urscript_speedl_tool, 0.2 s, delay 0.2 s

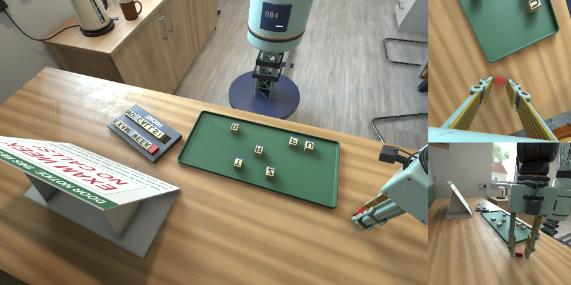R 350 557 154, 0 100 0, 79 0 61, 44. Camera 592, -4 83 56, 100 5 0

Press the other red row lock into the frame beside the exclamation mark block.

speedl(in_tool([0.001, 0.000, 0.002, 0.00, 0.00, -0.02]), a=5)
rq_move(230)
